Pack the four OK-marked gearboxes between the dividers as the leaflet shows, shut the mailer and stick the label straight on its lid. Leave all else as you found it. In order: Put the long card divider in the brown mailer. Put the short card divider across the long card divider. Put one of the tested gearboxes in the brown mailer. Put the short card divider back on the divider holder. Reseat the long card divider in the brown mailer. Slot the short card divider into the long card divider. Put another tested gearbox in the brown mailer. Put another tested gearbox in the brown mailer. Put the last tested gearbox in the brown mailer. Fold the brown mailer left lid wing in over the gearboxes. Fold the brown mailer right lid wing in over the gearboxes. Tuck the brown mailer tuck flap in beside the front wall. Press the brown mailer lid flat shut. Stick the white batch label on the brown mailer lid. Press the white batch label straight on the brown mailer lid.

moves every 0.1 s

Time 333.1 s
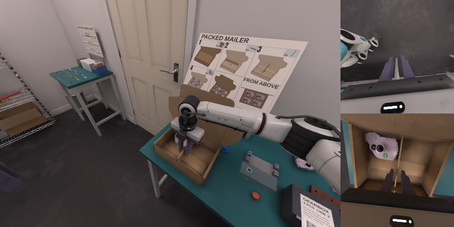C539 R518629334500600500579500439026e583557297 L402583283500600500418500558025e367519216 E500539

R500509500
hold
R500500500
R500500500500500500474
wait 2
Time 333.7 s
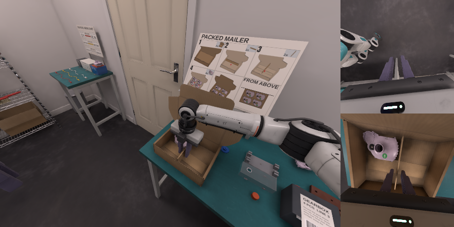C539 R518631334500600500579500439026e583558297 L402583283500600500418500558025e367519216 E500539

hold
hold
hold
hold
hold
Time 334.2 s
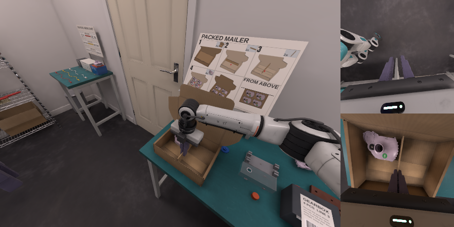C539 R518631334500600500579500439002e583558297 L402583283500600500418500558025e367519216 E500539

R500490500
R500477500
R500461500500499500500
R502452498
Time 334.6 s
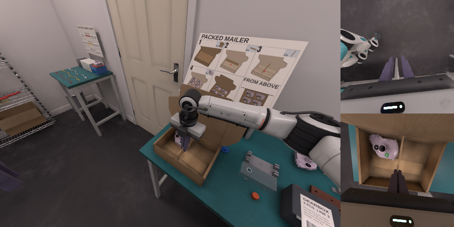C539 R518619334500600500580500440002e584554298 L402583283500600500418500558025e367519216 E500539

R508453493500497500500
R515461487499495500500
R525474479499492500500
R534486471499489499500
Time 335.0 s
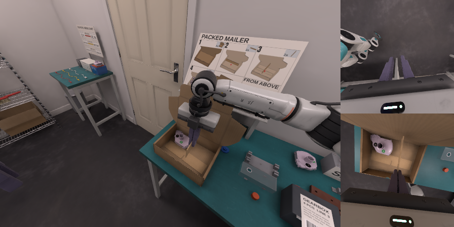C539 R526604327500600501585501448002e592546296 L402583283500600500418500558025e367519216 E500539

R541494465499484499500
R544499462499480500500
R546501462499474500500e547497466
R547501463499470500500e545495461
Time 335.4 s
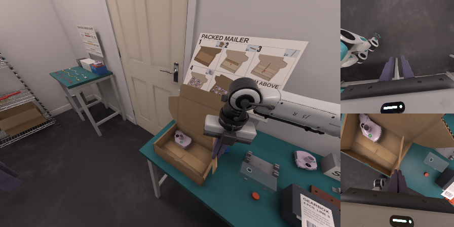C539 R546603311500600501598501479002e612545284 L402583283500600500418500558025e367518216 E500539

R548501466499466499500
R551502470499463499500
R555503478499463499500
R557504486499464500500
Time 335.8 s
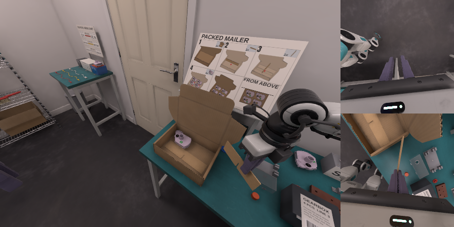C539 R568604300500600501595500532002e630544262 L402583283500600500418500558025e367519216 E500539

R558504498499466500500
R558504509499470499500
R555505518500475499500
R552507525500479499500
